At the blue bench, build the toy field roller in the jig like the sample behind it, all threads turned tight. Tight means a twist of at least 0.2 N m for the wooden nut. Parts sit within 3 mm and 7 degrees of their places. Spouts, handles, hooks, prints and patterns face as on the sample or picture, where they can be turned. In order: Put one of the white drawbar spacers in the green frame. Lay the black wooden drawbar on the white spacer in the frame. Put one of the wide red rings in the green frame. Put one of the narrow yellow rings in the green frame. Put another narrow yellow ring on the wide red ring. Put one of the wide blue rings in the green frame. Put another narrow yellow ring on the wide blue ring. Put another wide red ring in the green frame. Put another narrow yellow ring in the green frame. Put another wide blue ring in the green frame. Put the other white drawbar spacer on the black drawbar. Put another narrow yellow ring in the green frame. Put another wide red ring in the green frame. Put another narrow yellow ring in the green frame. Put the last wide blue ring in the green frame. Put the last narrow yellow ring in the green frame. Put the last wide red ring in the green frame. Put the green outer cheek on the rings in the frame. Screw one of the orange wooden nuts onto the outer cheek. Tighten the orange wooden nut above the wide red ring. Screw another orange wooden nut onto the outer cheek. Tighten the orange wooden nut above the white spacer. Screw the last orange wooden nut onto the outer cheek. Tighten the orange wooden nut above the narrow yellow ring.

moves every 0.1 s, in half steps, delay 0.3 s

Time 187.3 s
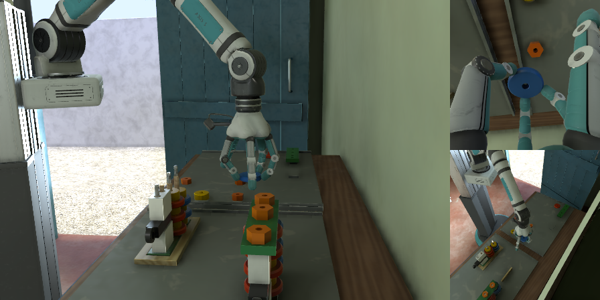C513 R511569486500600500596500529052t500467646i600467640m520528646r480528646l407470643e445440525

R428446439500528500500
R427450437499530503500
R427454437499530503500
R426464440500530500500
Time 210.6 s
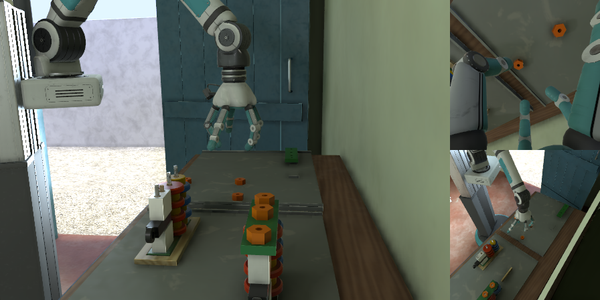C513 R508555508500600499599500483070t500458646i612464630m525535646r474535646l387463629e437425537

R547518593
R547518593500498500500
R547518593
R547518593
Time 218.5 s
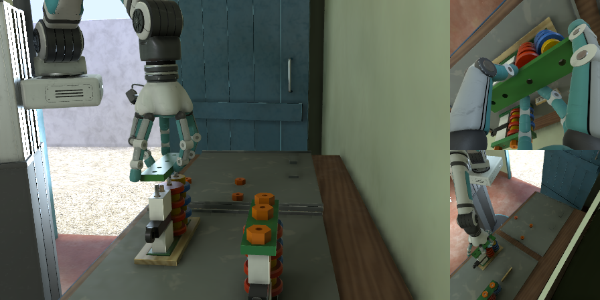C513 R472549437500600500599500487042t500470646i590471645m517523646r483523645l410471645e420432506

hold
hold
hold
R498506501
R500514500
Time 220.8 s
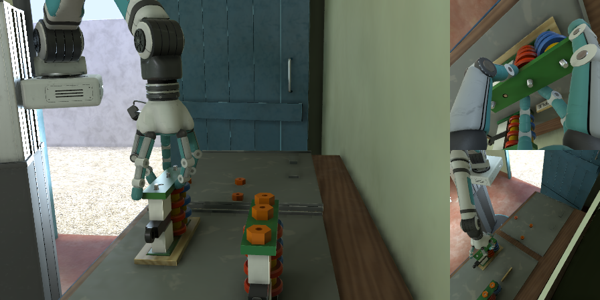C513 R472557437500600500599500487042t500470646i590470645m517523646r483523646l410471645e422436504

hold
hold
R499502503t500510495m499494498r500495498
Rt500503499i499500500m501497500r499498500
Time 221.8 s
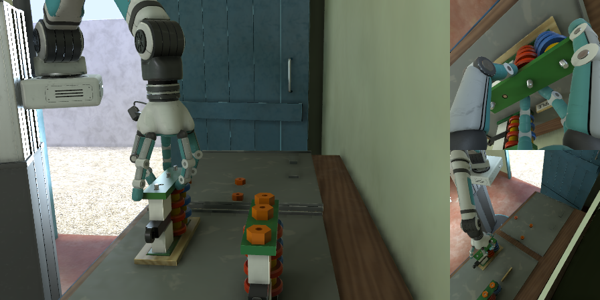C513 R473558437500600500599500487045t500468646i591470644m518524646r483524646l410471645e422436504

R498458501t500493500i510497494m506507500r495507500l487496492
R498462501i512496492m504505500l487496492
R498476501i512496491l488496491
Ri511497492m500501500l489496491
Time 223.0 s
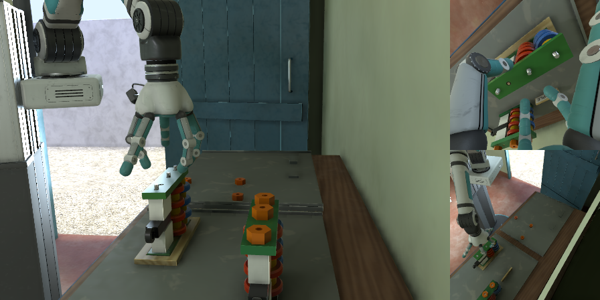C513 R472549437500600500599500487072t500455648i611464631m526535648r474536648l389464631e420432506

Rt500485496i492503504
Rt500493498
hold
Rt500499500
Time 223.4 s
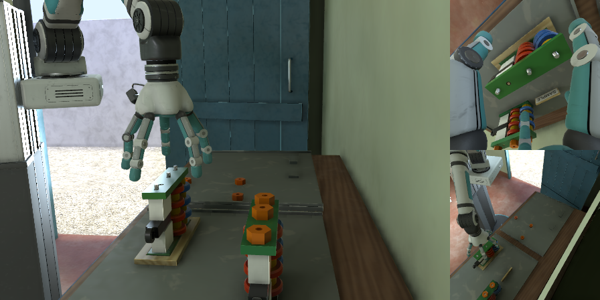C513 R472549437500600500599500487152t500416648i589471645m550568649r451568649l411471645e420432506

R500498504t500504500i498501500m499499500r502498500l502501500
R504498514500496500500t500508500i494502500m497496500r504495500l505502500
R506498525500492500500t500510500i492502500m495493500r505493500l508503500
R510498534500490500500t500510500i491503500m494492500r506492500l509503500
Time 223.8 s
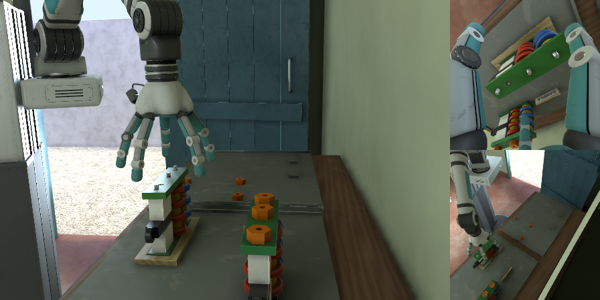C513 R472549437500600500599500487158t500409646i586472647m553572646r447572646l414472646e420432506

R514498541500486500500t500509500i490503500m494492500r506492500l510503500
R518498550500484500500t500507500i490503500m494492500r506492500l510503500
R519498556500482500500t500505500i490503500m493491500r506491500l510503500
R522500562500480500500t500505500i490503500m493491500r507491500l511503500
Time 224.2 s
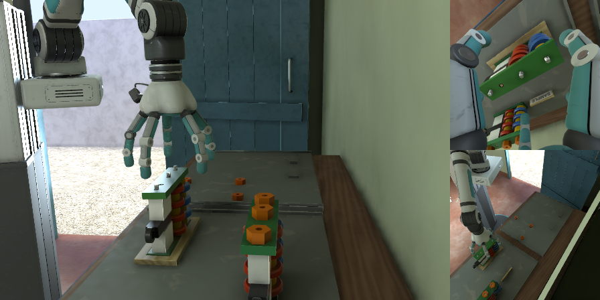C513 R475549443500600500600500493141t500422647i576475647m547564647r454563647l424475647e421429509

R522500562500480500500t500506500i490503500m493491500r507491500l511504500
R522502564500480500500t500507500i490503500m494491500r507491500l511504500
R522504564500478500500t500508500i490504500m493491500r507490500l511504500
R524506563500478500500t500508500i489504500m493491500r507490500l511503500
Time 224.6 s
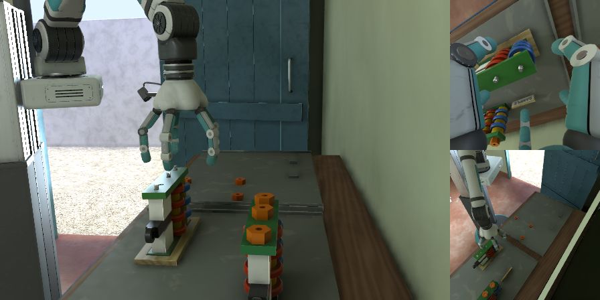C513 R479549454500600500600500505121t500429647i565479647m540555647r461554647l435479647e423426514

R522508562502480499500t500508500i489504500m493490500r507490500l511503500
R521510563502480499500t500509500i489503500m493490500r507491500l511504500
R521514563500480500500t500509500i489503500m493490500r507491500l511504500
R522516562500480500500t500510500i489503500m493490500r507490500l511504500
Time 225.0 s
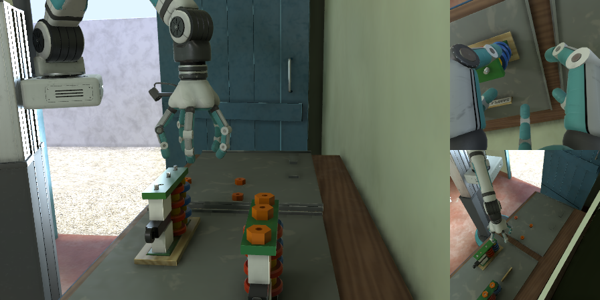C513 R484551468500600500598500522097t500438647i553483647m532544647r469543647l448483647e425424520

R521518560500480500500t500510500i489504500m494491500r506492500l511504500
R520520558500480500500t500511500i494502500m497495500r503496500l505502500
R520524558502482499500t500511500i494502500m498497500r502497500l505501500
R519526559502482499500t500511500
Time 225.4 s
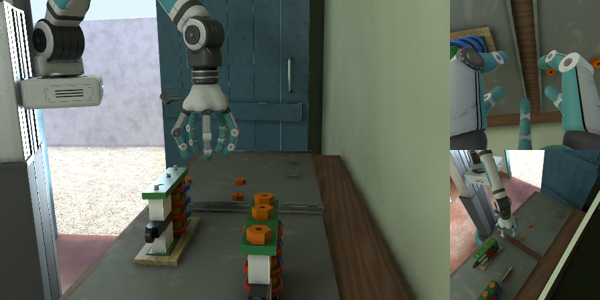C513 R490554481500600500593500537071t500449647i540487647m523532647r477532647l461488647e428423526

R520526558500480500500t500506500
R520526558500482500500t500502499i497501499m498498499r501498499l502501499
R519526556500482500500t500502500i500500499m499499500r500499500l500501500
R519524556501480497500t500502500
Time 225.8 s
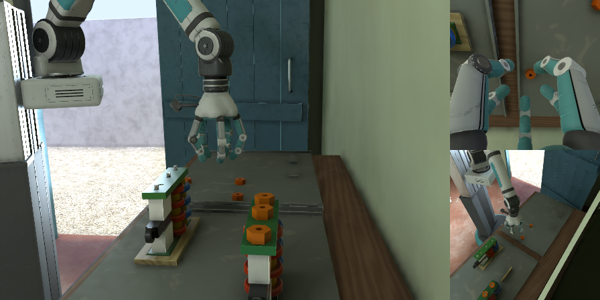C513 R495560494500600500587500550053t500463647i532489647m520527647r481527647l468490647e433424530

R518526558501480497500i501500500r500501500
R519526556500482500500
R521526555500482500500
R520526554500482500500
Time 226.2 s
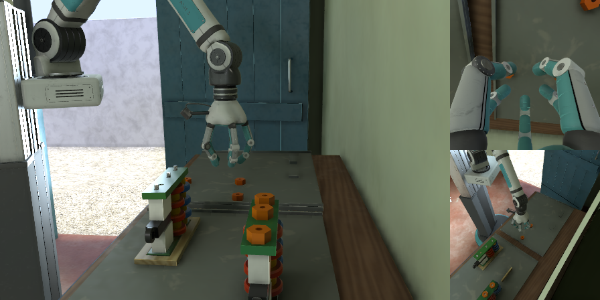C513 R500566507500600500578500563049t500467647i531490646m519526647r481526647l469490647e438427535

R516526551502484499500l500499500
R512524542502486499500
R510522531500490500500
R508520521500494500500
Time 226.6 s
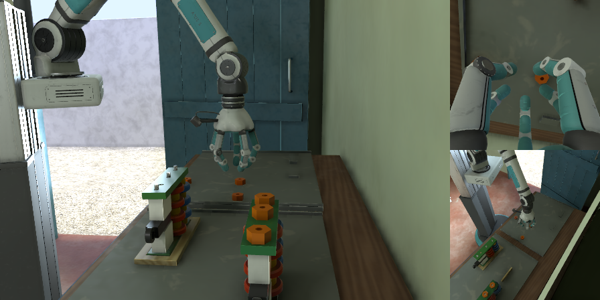C513 R505573521500600500567501574049t500467647i531490646m519526647r481527646l469490647e444431541

R505518516502496499500
R500510507
R497502502500498500500
R497498499
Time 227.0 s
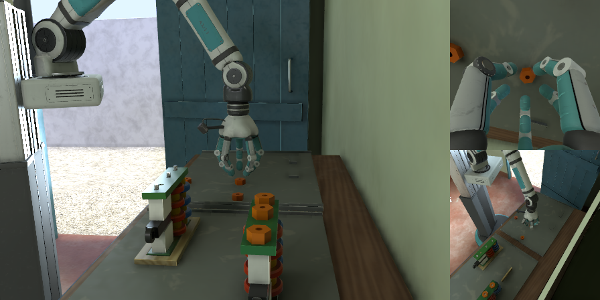C513 R507578527499600500562501578049t500467647i531490646m519526647r481527646l469490647e447434543

hold
hold
hold
hold
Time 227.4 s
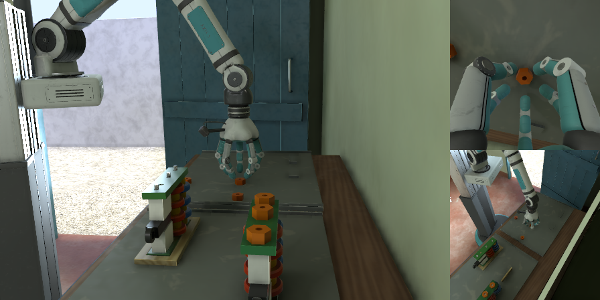C513 R507579528500600500561500579049t500467647i531490646m519526647r481527646l469490647e448435543

R499498498
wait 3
R497512499t500504500i497501500m498497500r501497500l504501500
R497526499t500507500i494502500m495494500r503495500l507503500
R500526500t500510500i491503500m494491500r505492500l510504500
R500518500t500511500i489503500m493490500r507491500l511504500
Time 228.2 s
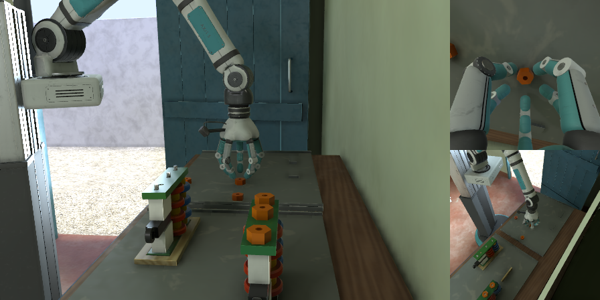C513 R508579528500600500561500579049t500468647i531490646m519526647r481527646l469490647e448435543

R497508499t500506500i489503500m496495500r507491500l506502500
Rt500505500i495502500m496495499r503496500l506502499
Rt500502499i499501499m498497498r500499499l502501499
Rt500505498i495502497m496494497r503496497l507502497
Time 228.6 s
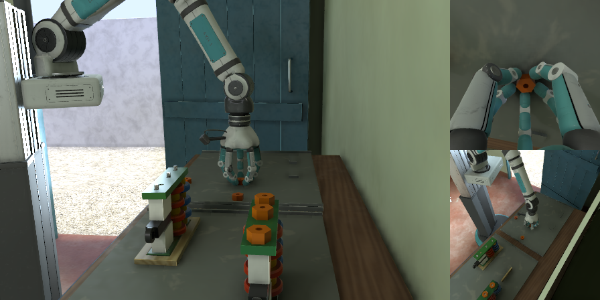C513 R508585528499600500561500579027t500479647i522493647m513517647r487518647l479493647e450439543

Rt500508495i490503494m493490494r506491494l511503494
R498496501t500510495i487503493m492488493r508489494l513504493
R497480499t500508496i489503495m493489494r506492495l511503495
R494462494499498498500t500507497i492502496m494491495r505494496l508502496
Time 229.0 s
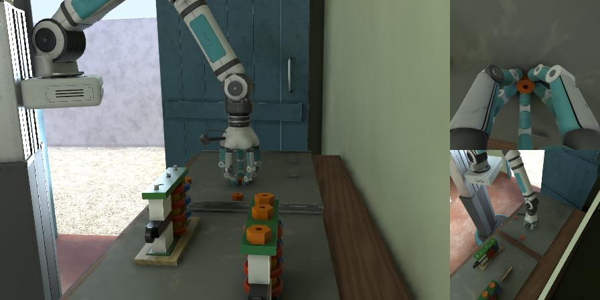C513 R508585528500600500561500579024t500480647i519494647m512516647r488516646l481494647e450439542

R487448473499490498500
R480442449500482500500
R469450429501474502500m495491495
R464460416500470500500
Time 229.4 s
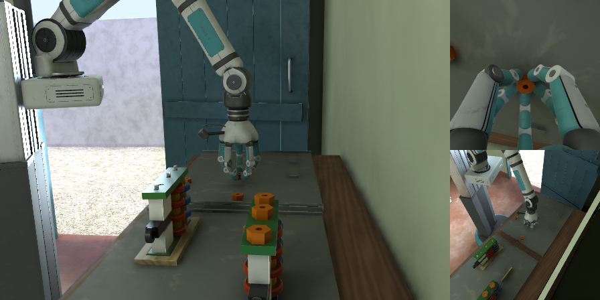C513 R506578525500600500558500581023t500480647i519494646m511516647r489516646l481494647e447434542

R463464412500468500500i491502496m494491495l509502496
R463464412500468500500t500509496i489502495m493490494r505492496l510503495
R463464412498468501500t500510495i488502494m493489493r506491495l512503494
R461464413498468501500i488503494m492488493
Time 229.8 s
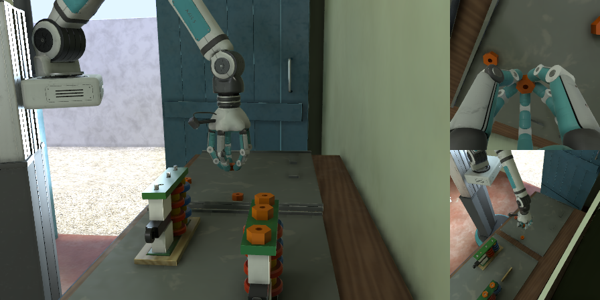C513 R500569510500600500542500591023t500480647i519494646m512516647r489516646l481494647e441429536

R463464415500468500500r507491495
R464464414500468500500
R463464412498466501500
R461464413498466501500
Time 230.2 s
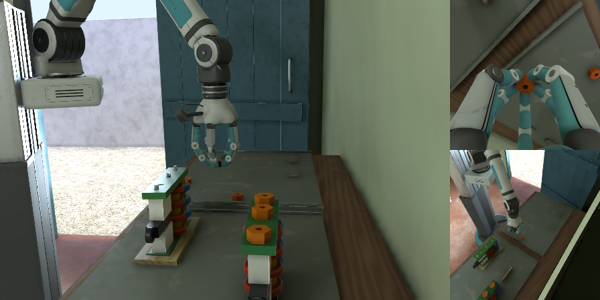C513 R491561488500600501515499599023t500480647i519494646m511516647r489516646l482494647e431425527

R463464415500468500500
R463464415500468500500
R463464415498468501500t500509496i490502495m494490495r505493496l510502495
R463464415497468499500t500509495i488502494m493489494r506492495l512503494
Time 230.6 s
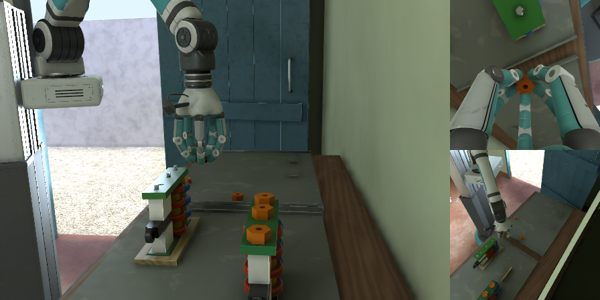C513 R484553468500600501490499599023t500480647i519494646m511516647r489516646l482494647e425424520

R465466418499470498500t500509496i490502495m494490495r505493496l510502495
R467470426500472500500t500510495i488502494m493489493r506492495l512503494
R475484445498478501500r506491495
R483498466498486501500
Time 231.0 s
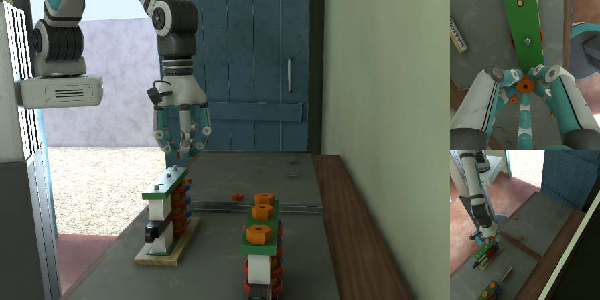C513 R477546451500600500469500595023t500480647i519494646m512516647r489516646l482494647e421425515

R493500485
hold
hold
hold
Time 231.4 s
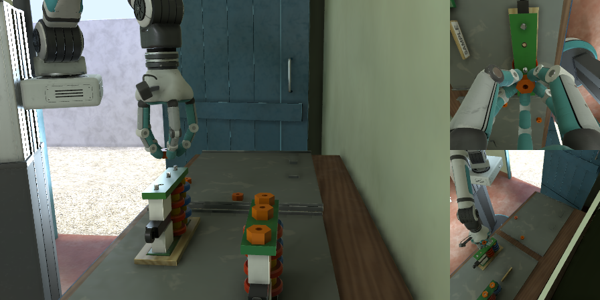C513 R472544440500600500455500590023t500480647i519494646m512515647r489515646l482494647e419428509

hold
hold
R498498504
hold
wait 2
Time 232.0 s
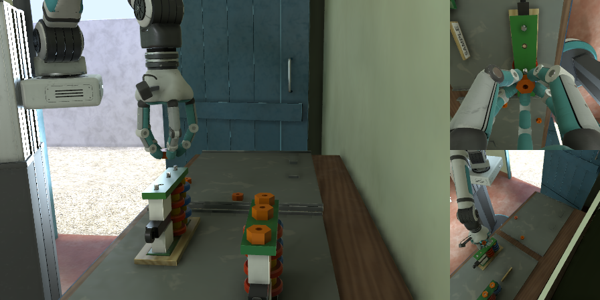C513 R472544440500600500456500590023t500480647i519494646m512515647r489515646l482494647e419428509

R498512501
R498524501
R499530503
R499526503
R499518503
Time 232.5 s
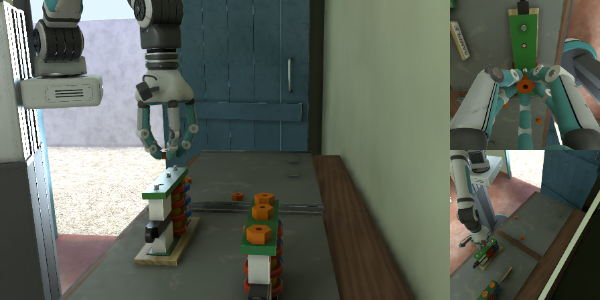C513 R472546440500600500456500590023t500480647i519494646m512515647r489515646l482494647e420429508

R497512502m493489494l512502494
R497508502
R498508501
R498504501500508500500
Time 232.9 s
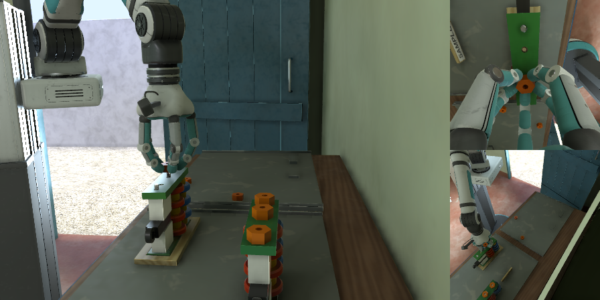C513 R472551440500600500456500590023t500480647i519494646m512515647r489515646l482494647e421431507

R499500503500520500500i489502495m494491495r505493496l511501495
R498500501500554500500i488502494m493490494r505492495l513501494
R498500501500586500500
R497500502500600500500t500511494
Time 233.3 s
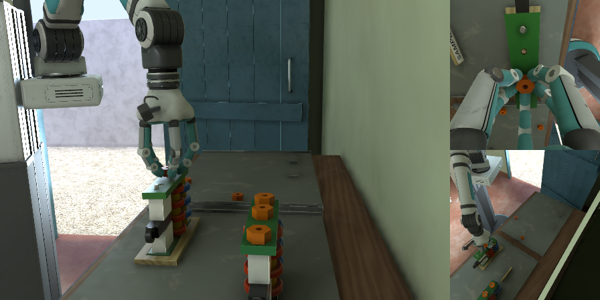C513 R472553440500600500460500592023t500480647i519493646m512515647r489515646l482494646e421432507

R497500502500604500500
R498500501500606500500
R499500503500604500500
R498500504500604500500
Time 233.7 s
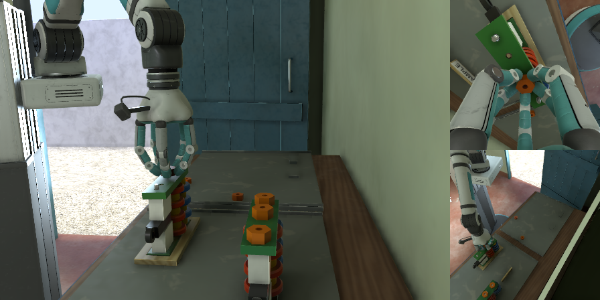C513 R472553440500600500512500599023t500480647i519493646m512515647r489515646l482494646e421432507

R498500504500604500500
R498500504500604500500
R498500504500604500500
R498500504500604500500
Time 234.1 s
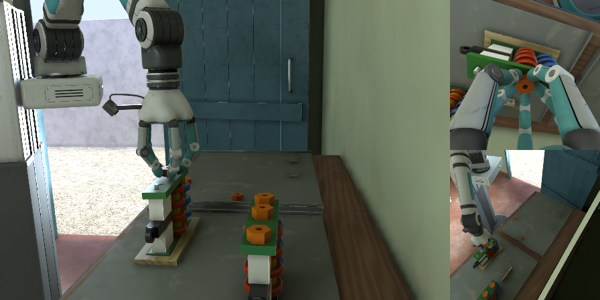C513 R472553440500600500579500561023t500480647i519493646m512515647r489515646l482494647e421432506

R498500504500604500500
R499500503500604500500
R499500503500604500500
R498500504499604498500
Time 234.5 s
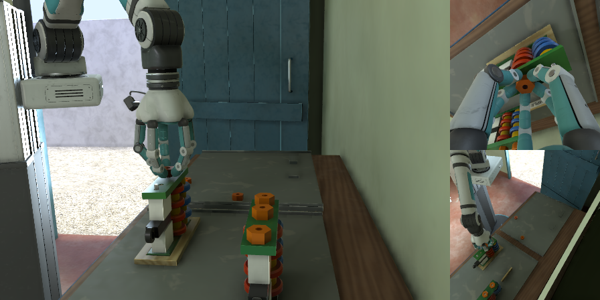C513 R472553440500600500597500477023t500480647i518493646m511515647r489515646l482494647e421432507

R498500504499604498500m494491495l513500494
R499500503500604500500
R499500503502604499500
R499500503500602500500
